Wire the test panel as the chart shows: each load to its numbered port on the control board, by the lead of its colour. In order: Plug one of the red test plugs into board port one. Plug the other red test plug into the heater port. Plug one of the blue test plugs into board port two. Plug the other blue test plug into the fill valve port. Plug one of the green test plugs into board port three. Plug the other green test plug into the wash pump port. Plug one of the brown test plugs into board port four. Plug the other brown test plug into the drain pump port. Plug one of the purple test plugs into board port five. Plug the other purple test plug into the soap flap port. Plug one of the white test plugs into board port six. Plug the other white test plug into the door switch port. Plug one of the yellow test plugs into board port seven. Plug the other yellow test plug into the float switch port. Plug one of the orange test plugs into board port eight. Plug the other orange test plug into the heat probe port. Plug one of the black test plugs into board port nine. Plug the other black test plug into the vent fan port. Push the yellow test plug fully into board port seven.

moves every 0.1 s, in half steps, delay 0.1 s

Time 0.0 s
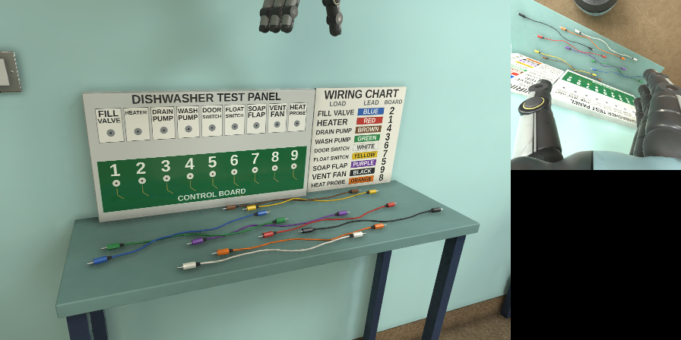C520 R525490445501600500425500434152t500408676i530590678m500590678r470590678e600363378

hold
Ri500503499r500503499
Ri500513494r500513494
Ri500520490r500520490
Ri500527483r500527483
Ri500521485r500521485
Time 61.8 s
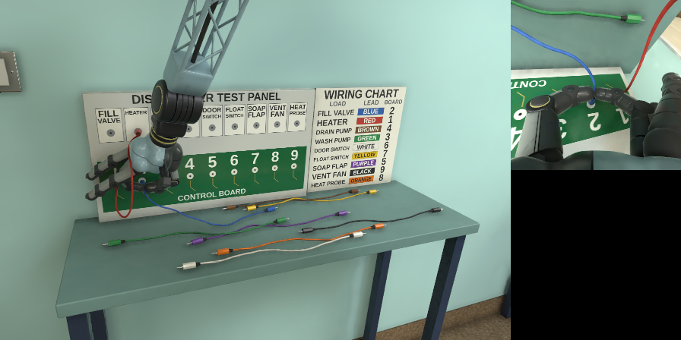C520 R432588451458585533415476453000t500485658i530615665m500507659r470615665e518437387

R496496517t500505498i500497502r500497502
R497494521t500505497i500497502m500493496r500498501
R496494524t500506497m500492496r500498501
R495492527501500502500m500491496
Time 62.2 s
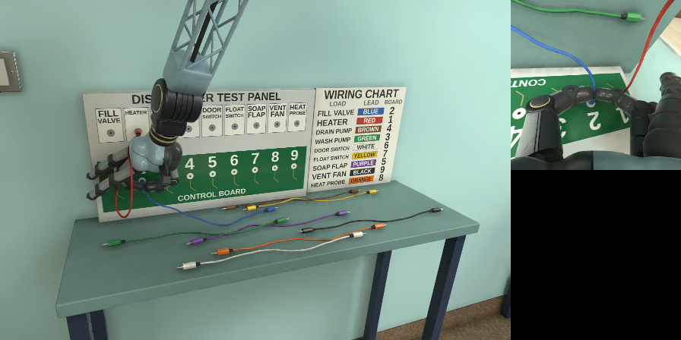C520 R431587452458585533415476453000t500485658i530612667m500507659r470612667e518437387

R496494524i500499501
Rt500507496m500490495
Ri500499501m500489495r500499501
hold
R497496518t500508495i500498501m500488493r500498501
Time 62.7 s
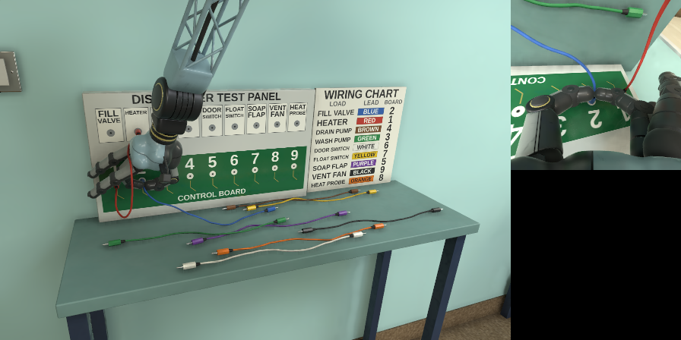C520 R431587452458585532415476453000t500485658i530611668m500507659r470611668e518437388

R500500512
R499502503t500509495i500497501m500486493r500498501
R500502500
R502502499t500510494i500499501m500486492r500498501
R503500501t500505496i500504498m500492495r500503498
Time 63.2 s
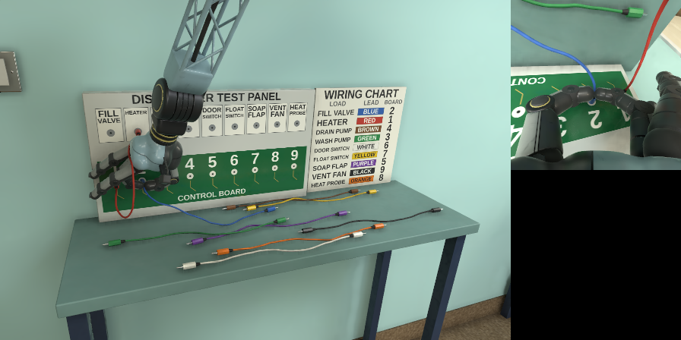C520 R431588452458585533415476453000t500485658i530607669m500507659r470608669e518437388

R504500500t500497499i500512492m500505499r500511492
R503498498t500491501i500514489m500513501r500514490
R501500497t500490502i500512490m500515502r500511492
Rt500493501i500507494r500507494
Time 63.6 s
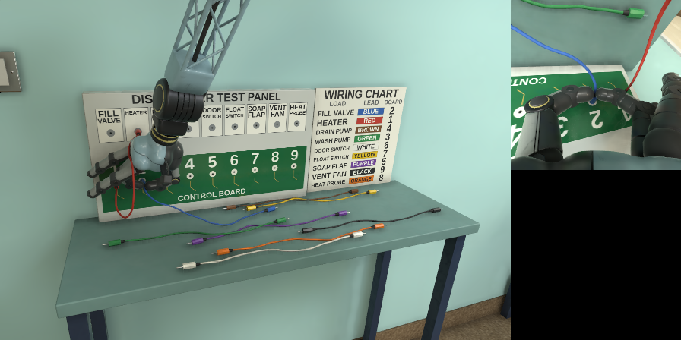C520 R432587452458585533415476453011t500481658i530620661m500515659r470619661e518437388

Rm500504500r500504497
R501498502t500499499
hold
R501498502
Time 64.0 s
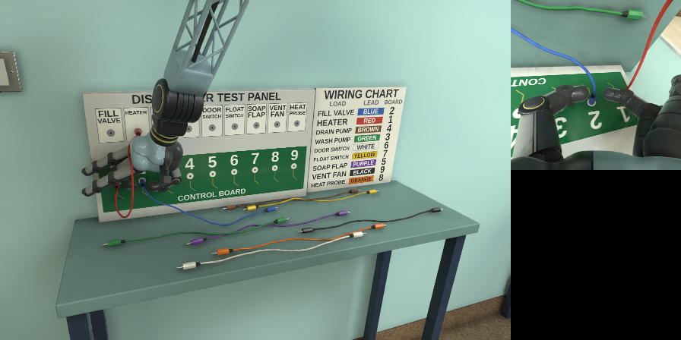C520 R432587452458584533415476453022t500476658i530625657m500522660r470625657e518437388

hold
hold
R503504501496498505500t500501500m500499500
R504508500493498511500t500502500i500496503m500497499r500497502
R505510504491496515500t500503500i500500501m500497500r500499500
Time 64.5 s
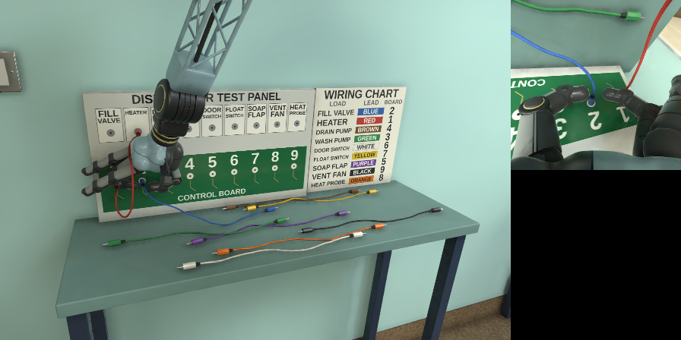C520 R432588452455584531416472453021t500477658i530624657m500521660r470624658e522436395

R501512502486494516500t500501500m500499500r500501499
R500518500481490512500t500501499i500497503m500498499r500498502
R501520502480490513500t500502500i500501500m500498500r500501499
R503520501484494512500t500504501m500496501r500501499
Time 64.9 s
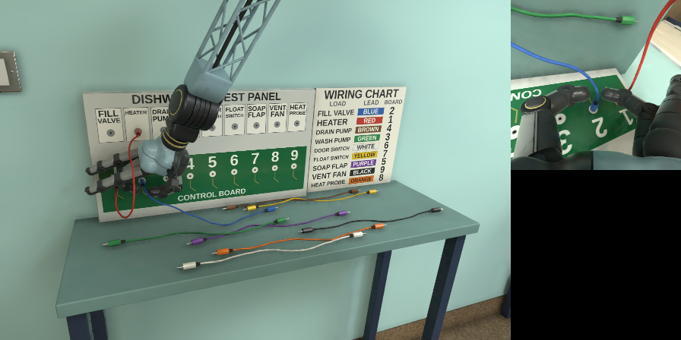C520 R431592451446582519422460453016t500479657i530623659m500518659r470622659e534441418

R501512502489498512500t500504501m500496501
R501506497t500504500m500496500
R503502498498500504500t500504500m500495500
R506500494499502503500t500504500m500495500
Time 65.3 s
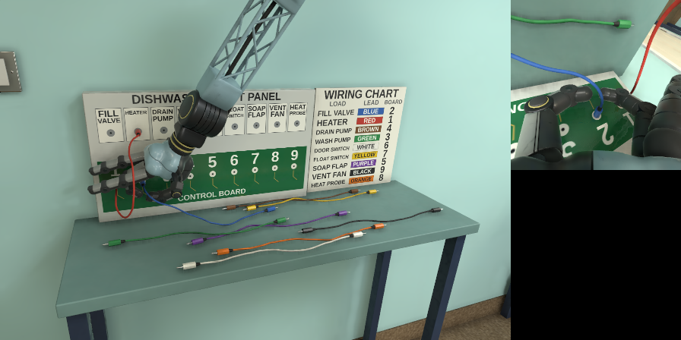C520 R431593451442580515424454454007t500483658i530624658m500513660r470624657e541445427

R512500493498506504500t500504500m500495500
R522498491498512504500t500504500m500495500
R533496493498514504500t500504500
R546494497499512503500t500505500m500496500
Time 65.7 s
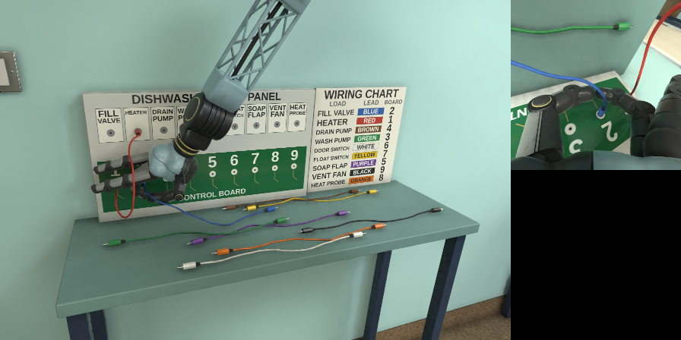C520 R436593449441579518422451461000t500487658i530624658m500509661r470624657e544444429

R560492509498510501500t500505499m500494499
R573488515499508498500t500505499m500494499
R584486518t500506499
R591482516498498494500t500503499m500497498
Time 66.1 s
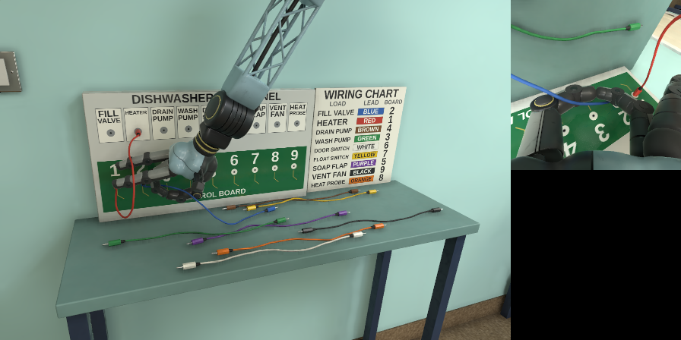C520 R450590451443579521420451465000t500490660i530624658m500508663r470624657e553438435

R593478512496492490500t500503497i500499501m500493496r500497502
R591470497496480486500i500496503r500494505
R588466478497468481500i500495504r500494505
R584460461498458475500i500496503r500495504
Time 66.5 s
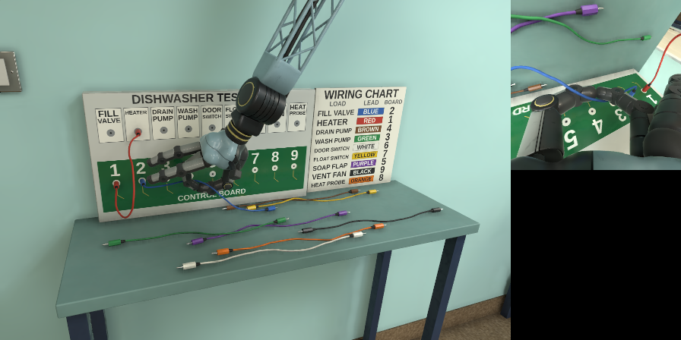C520 R469585451448584513421458455000t500489659i530620661m500508662r470619661e564426437

R583460452501452471500i500493505r500494505
R583472455503446472500i500493505r500494504
R586490464509440473500i500493505r500494504
R587512476515436479500
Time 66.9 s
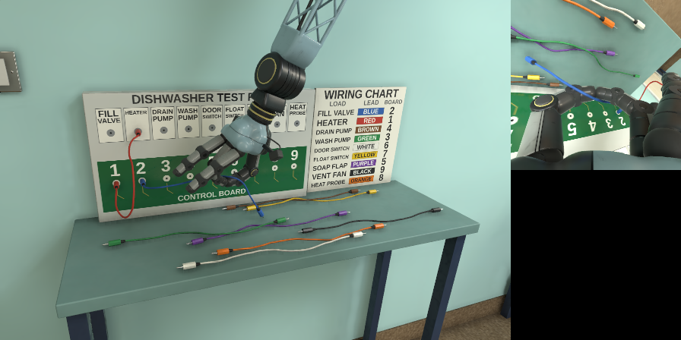C520 R488579442462592499438474426000t500489659i530613666m500508662r470612666e568413431

R584528483517438482500
R574540486516450488500r500499501
R563546491512466493500
R551556491507482496500
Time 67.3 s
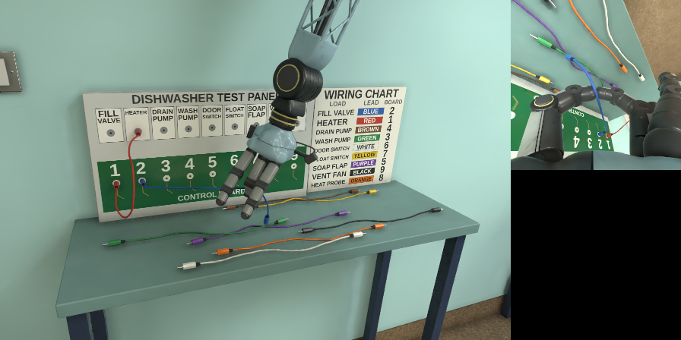C520 R503587439470595498468488406000t500489659i530611668m500507662r470611667e569414432

R539562494
R528564496
R519558497t500503498m500495497
R511542498t500496499i500504497m500503498r500505497
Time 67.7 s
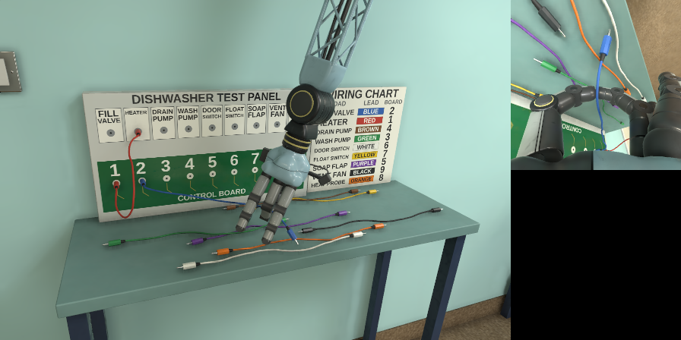C520 R510600438471596498470489405000t500489659i530611668m500508662r470611668e567423437

R506528498t500485500i500511492m500515499r500511492
R506522498t500482500i500513490m500521499r500513490
R508522497t500483500
R511520495
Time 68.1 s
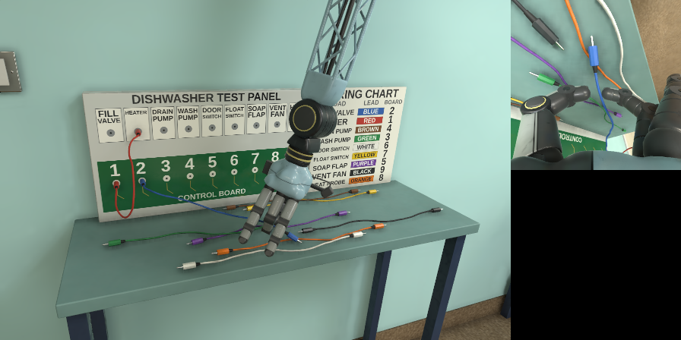C520 R511605438471596498470489405024t500476658i530622659m500523661r470622659e565427438

R514516491
R520508487
R530504484e510500505
R539500483e517496508
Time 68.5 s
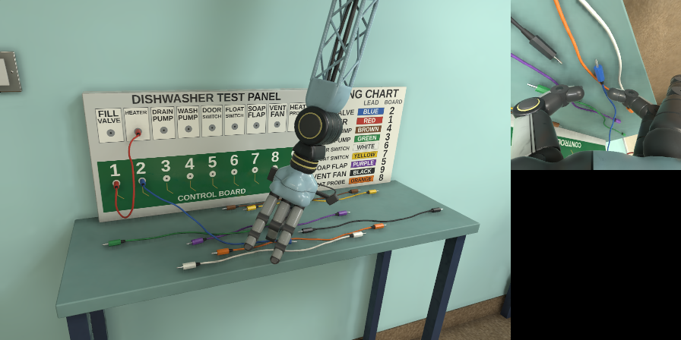C520 R516608435471596498470489405038t500468658i530624657m500529661r470625657e566429439

R545494486e525490510
R551482487
R551470491
R543456497
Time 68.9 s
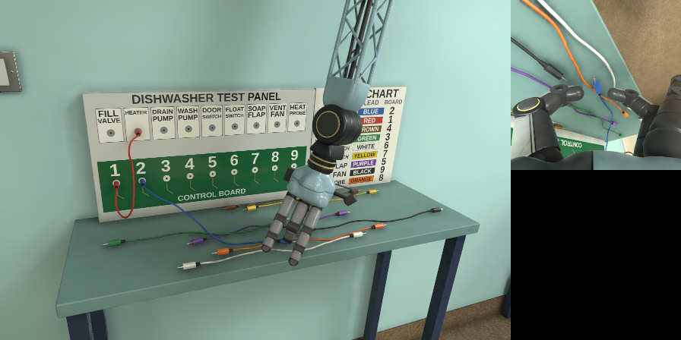C520 R526604432471596498470489405038t500468658i530624657m500529661r470625657e572425441

R531454500
R516470499
hold
hold
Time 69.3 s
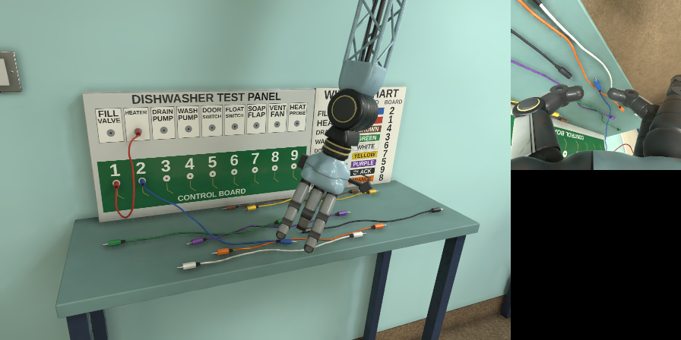C520 R530598432471596498470489405038t500468658i530624657m500529661r470625657e577419440

hold
hold
hold
R500502500
hold
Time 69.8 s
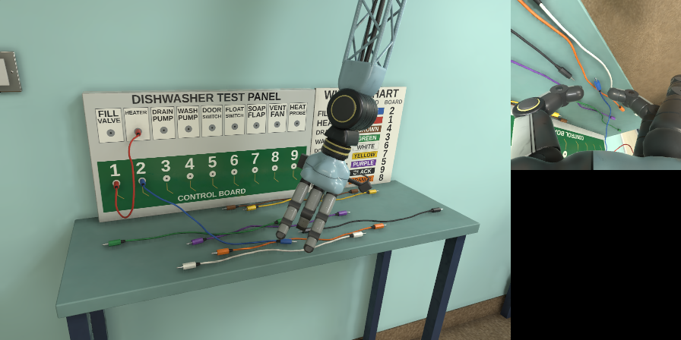C520 R530598432471596498470489405038t500468658i530624657m500529661r470625657e577419440

hold
R498500501500504500500t500504500m500499500
R498500501500510500500t500507500m500495500
R497498499500522500500t500507500
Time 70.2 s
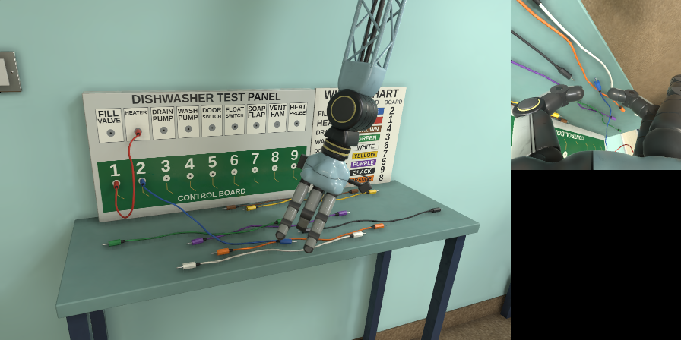C520 R530598433471596498468489406036t500470658i530624657m500529660r470625657e576419439

R496498498500534500500t500504500m500494500
R494496499500550500500t500502500
R493496500502564499500t500498500m500497499
R490496499502578499500t500504497i500496503m500490495r500497502e433490450
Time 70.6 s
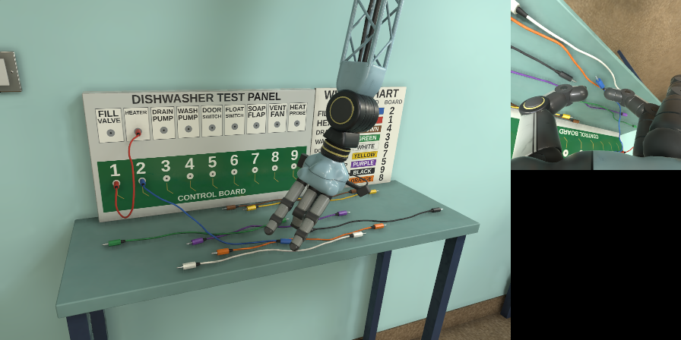C520 R529598433471596505447488416025t500475658i530624657m500523660r470625657e571418436

R489498497502586499500t500501500i500501499m500499500r500500499
R490496499502588499500t500503499i500499500m500496499r500499500
R490496499502586499500t500500501i500503498m500504502r500502498
R489496497502580499500
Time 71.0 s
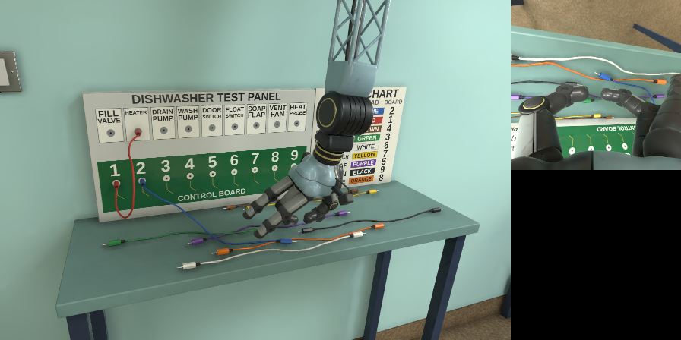C520 R527597433481596522406489468018t500476657i530623658m500518659r470623658e554415422

R490496499502574499500e435496430
R490496499500568500500r500501500e438496428
R493498500500554500500e447498434
R494498499502538499500
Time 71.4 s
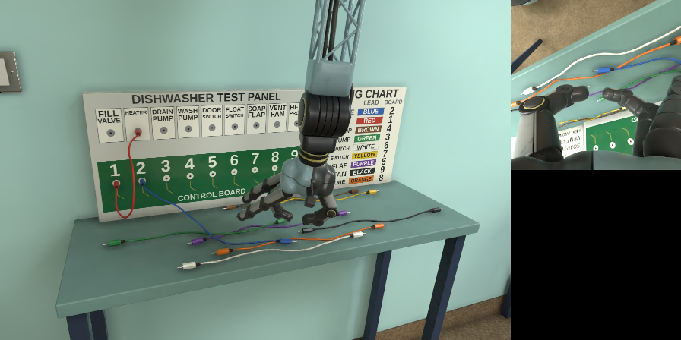C520 R526596433495596528403489520022t500476658i530625657m500521660r470625656e543415409

R497498499501528497500
R497498499499526498500
R497498499500526500500e465504451
R497500499502528499500e465506451
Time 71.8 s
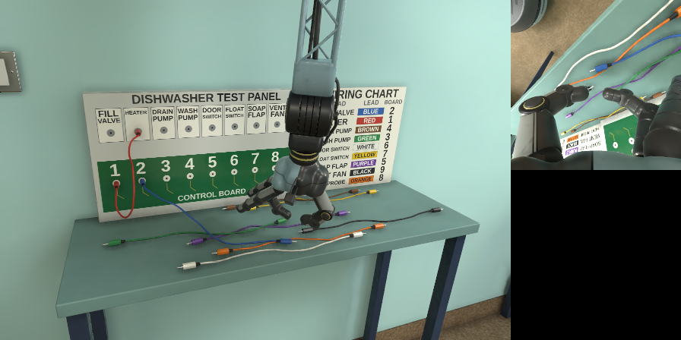C520 R525596433502596528410490541022t500476658i530625657m500521660r470625657e535415398

R498498501502528499500e473506460
R496498500500528500500e494502490
R497498499500532500500
R498500501500534500500
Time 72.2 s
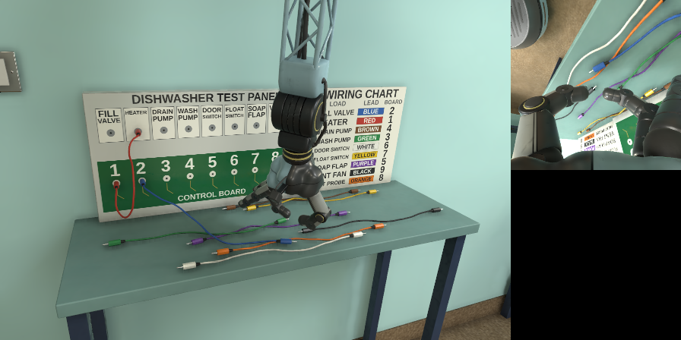C520 R524596433508596528420489559022t500476658i530625657m500521660r470625657e533416396

R498500501500534500500
R497498499499534498500
R497498499499540498500
R496498500500558500500e522510543
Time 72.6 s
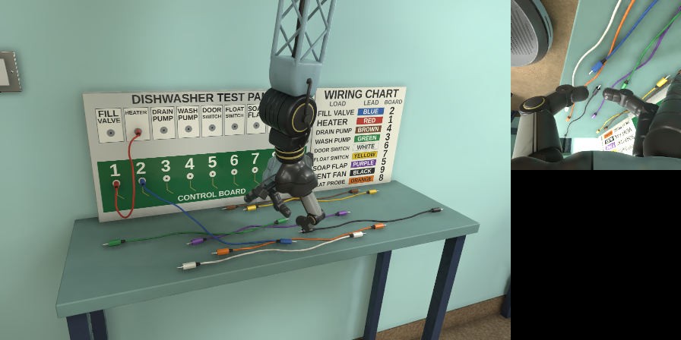C520 R524595433516596525438490578022t500476658i530625657m500521660r470625657e538417404

R493500500500572500500
R493502500500570500500e518518540
R497506502498558501500
R497508502498542501500
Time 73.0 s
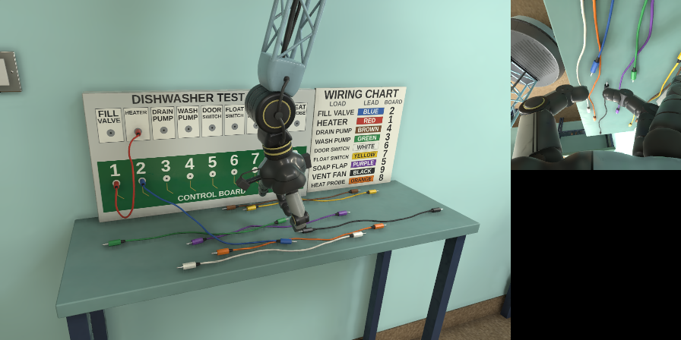C520 R523595433526595516481489598022t500476658i530625657m500521660r470625657e542420412

R497510499500526500500e500514512
R500510500500514500500e494510502
R500506500
hold
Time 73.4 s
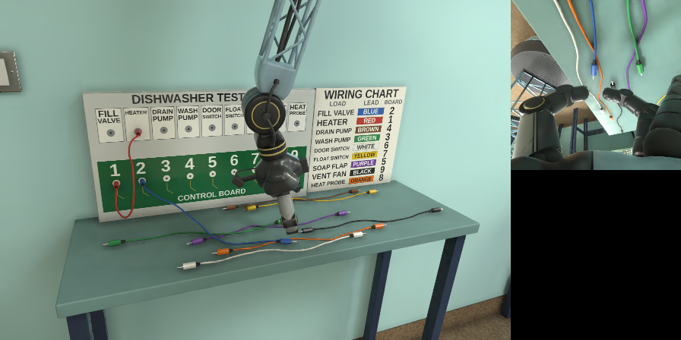C520 R522597433528595511499489599022t500476658i530625657m500521660r470625657e541422414

R500502500
R500500500500500500500
hold
R498502501499500498500
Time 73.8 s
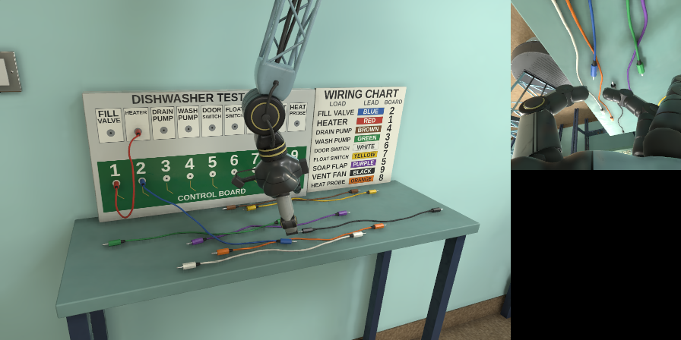C520 R523598433528595511499489599022t500476658i530625657m500521660r470625657e541422414

R494510502500502493500
R489520502498502485500
R483534503496504474500
R482542505495506470500
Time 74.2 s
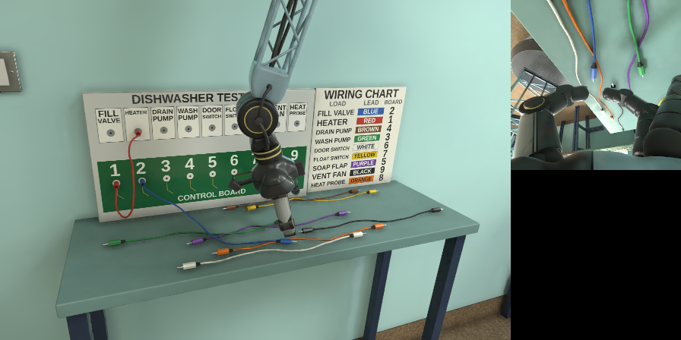C520 R521600433535593509500490600022t500476658i530625657m500521660r470625657e538431417

R482542502495504473500
R488534500497502481500
R494528499e478544495
R499522498501500497500t500503500m500498500e486522492
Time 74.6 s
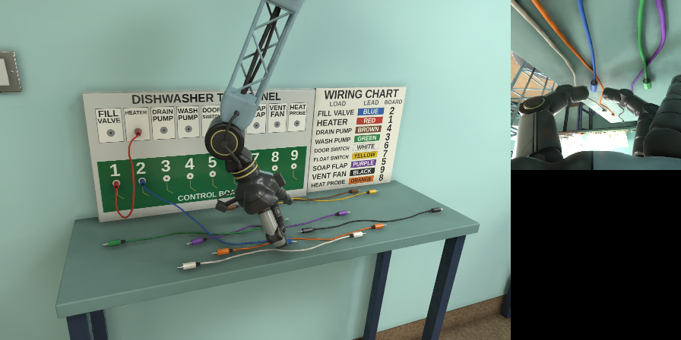C520 R518608434551586505501493600022t500476658i530625657m500521660r470625657e533445418

R500514500t500505500m500495500
R503508501t500505500
R501508502m500495500
Rt500503501m500495501
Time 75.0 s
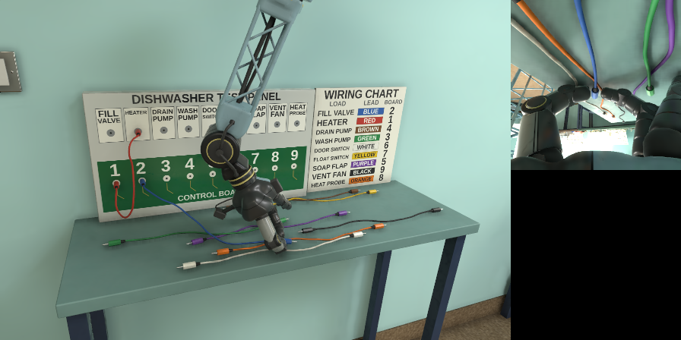C520 R518610433551586505501493600013t500480657i530626656m500517660r470625657e532447417

Rm500495500
Rt500503501m500495500
Rt500500501m500495500
Rt500502499i500498502m500495497r500499501
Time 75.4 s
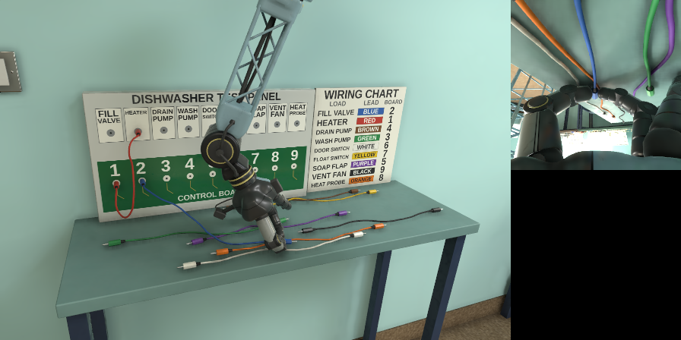C520 R518610433551586505501493600007t500482657i530626656m500513660r470625657e532447417

Ri500497503m500494497r500498502
Rt500503499i500496503r500497503
R503506501i500496504
R503504501r500498502
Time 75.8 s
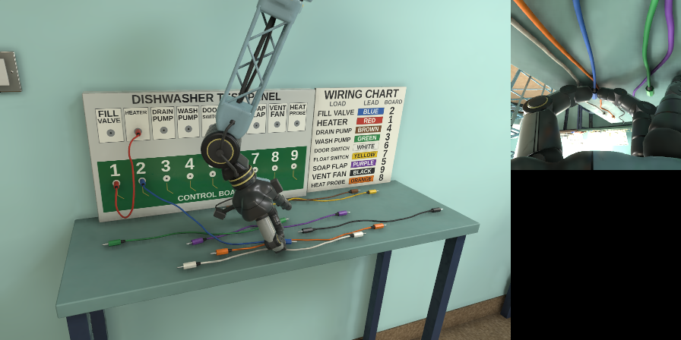C520 R518610434551586506501493600006t500482657i530625657m500512660r470623659e532447417

R503500501i500494505
R503492501i500496504
R503480501
R502466499t500503499i500496503r500499500
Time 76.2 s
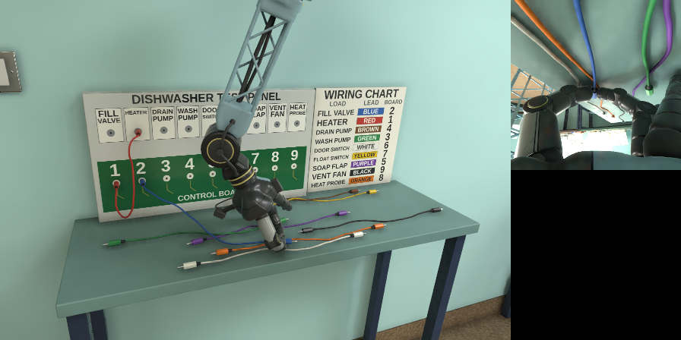C520 R518610434551586506501492600006t500482657i530622659m500511660r470621661e532446417

R500448500t500504498m500494497r500499501
R500446500i500496503m500493496r500498502e515454493
R500466500t500505498i500493505m500492496r500498501e508472495
Ri500492506m500491496r500497502e501494497
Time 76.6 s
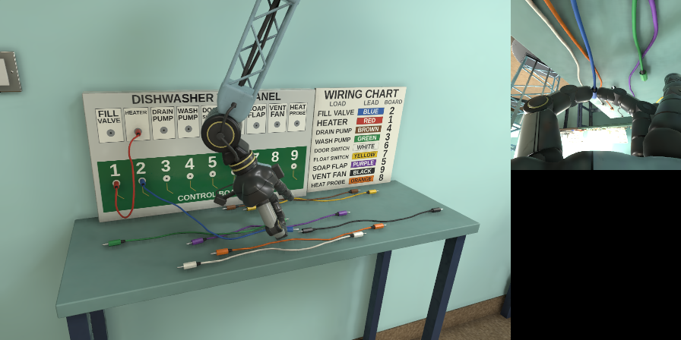C520 R518600434551586506501492600006t500482658i530617663m500511660r470618663e535437416

Rt500506497i500492505m500491495r500496503
R500500500t500507497i500493504m500490495r500492505
Rt500508496i500494504m500489494
Ri500492504m500488493r500493504
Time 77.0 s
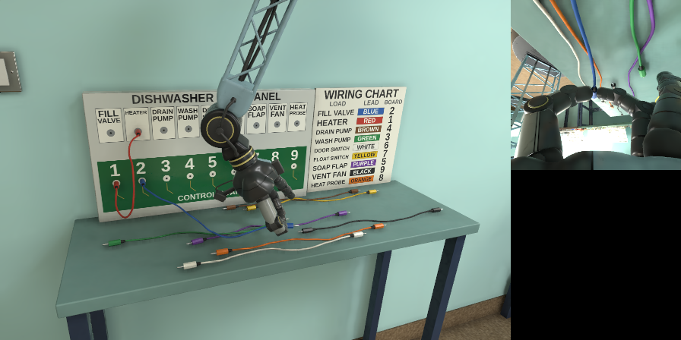C520 R518599434551586506501493600005t500483658i530607670m500511660r470610668e535437416

Ri500493504m500487492r500492505
R497498499500498500500t500509495i500494503m500486492r500492505
R492494495502492499500i500495503r500493504
R483486492506482501500
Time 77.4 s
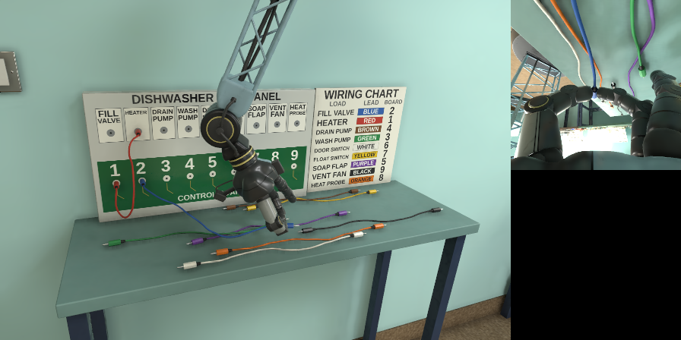C520 R518599434551586506500493600005t500483658i530599674m500511660r470601674e534437415

R474478485508472502500
R460466478512456504500i500498501r500498501
R447458472514442508500r500498501e465446404
R435448465516430511500t500510495i500499500m500484491e467432384
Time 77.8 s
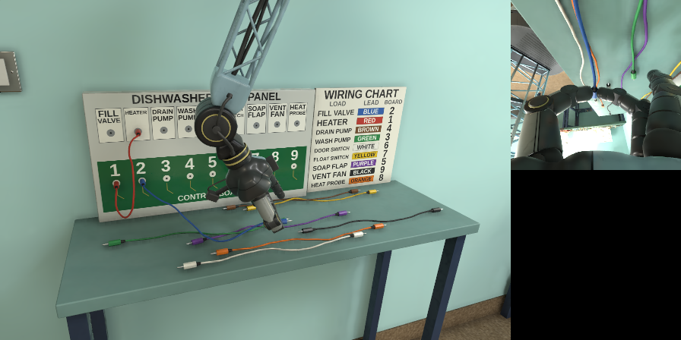C520 R511594431545586524475486596005t500483658i530596676m500511661r470598675e529428402

R429444462517424513500t500511494m500482489e475428374
R434446466516426514500t500512493m500480488r500499500
R443452470513436513500t500514492i500501499m500479486
R448456474510442515500i500502499r500501499
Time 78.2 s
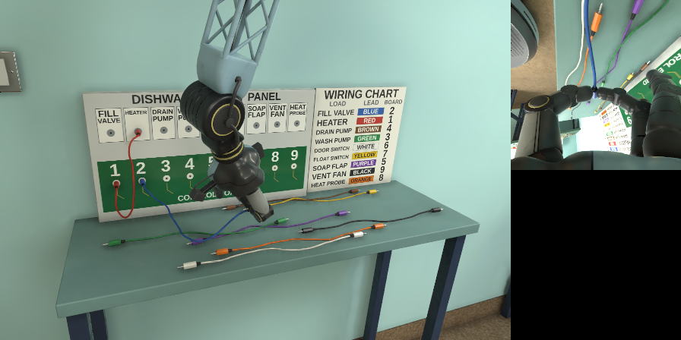C520 R496583424517585550433473569005t500483659i530595676m500511661r470596676e526415379

R456462478507450515500i500503498m500478485r500502499
R464468480505456511500t500515491i500503498m500477485r500503499e503468434
R468472483504462510500m500476484r500502499e504474446
R468474483504464510500t500516490m500476483e507476462
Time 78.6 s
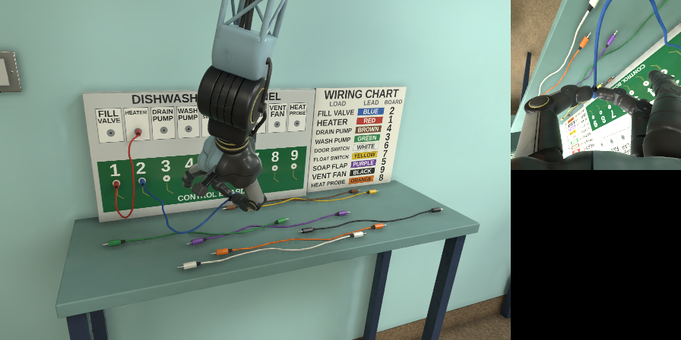C520 R487575419491583555416464541005t500483659i530598674m500511661r470599675e527407366

R469474484502464511500e516478495
R465472486502462511500t500517489i500500501m500475482r500499500
R463470486500460512500
R460470485497458511500i500498501m500473481r500498501
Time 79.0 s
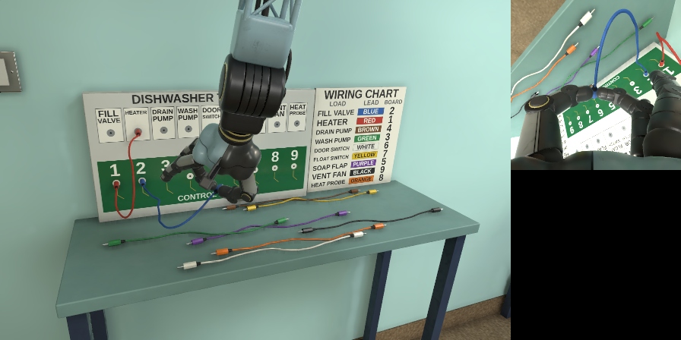C520 R479570415471581551411458517005t500483659i530599674m500511661r470598675e532402368

R455464488497456511500
R439456496497452507500t500518488i500497501m500473480r500498501
R420448508498450501500
R409446524500456493500
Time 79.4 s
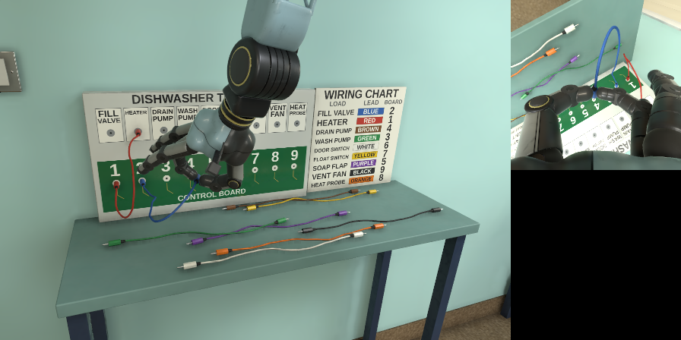C520 R468562413453580537412454488005t500483659i530596675m500511661r470596675e540397379

R410450540503466486500
R419458544504478483500
R431466541504488483500
R436468541507492484500
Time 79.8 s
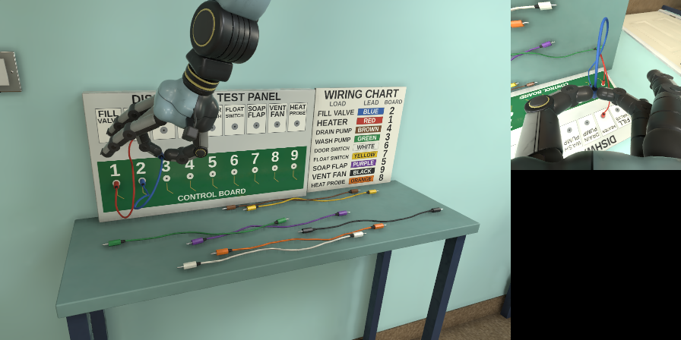C520 R450553420454584528413463468005t500483659i530596675m500511661r470596676e537397371

R425464550509490480500
R411462558513488475500i500499501r500499501e437558431
R411470561514488477500e438572454
R420486557513490480500
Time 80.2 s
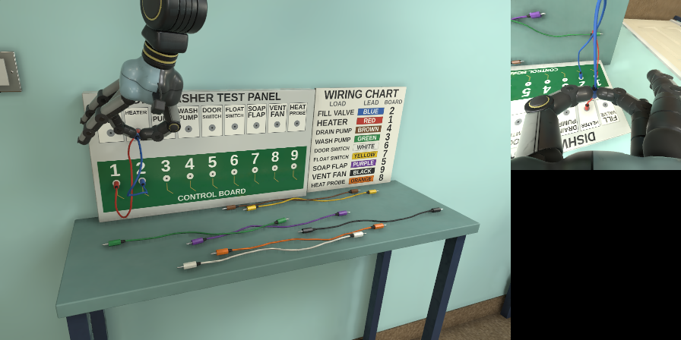C520 R434546431466589530411480458005t500483659i530595676m500511661r470596676e525408359

R434508549509492485500
R447526540506496491500
R467538530505498497500
R482538521
